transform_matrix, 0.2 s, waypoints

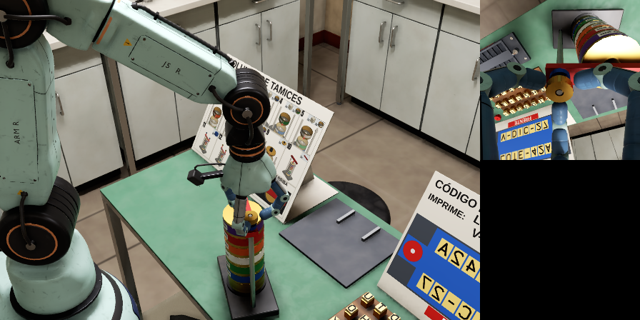R 301 -190 259, 0 -1 -100, 83 55 0, 32, tips 0 -24 132, 21 12 133, -21 12 133. Base. Camera -131 -763 922, 47 65 -59, 79 -61 -4
matrix: -0.552 0.834 0.001 0.301 0.834 0.552 -0.009 -0.190 -0.008 -0.004 -1.000 0.259; gripper: 0.032; thumb: 0.000 -0.024 0.132; index: 0.021 0.012 0.133; middle: -0.021 0.012 0.133
base: 0.000 0.000 0.000

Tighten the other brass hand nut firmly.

matrix: -0.862 0.507 0.005 0.301 0.507 0.862 -0.008 -0.190 -0.008 -0.005 -1.000 0.259; index: 0.020 0.012 0.132
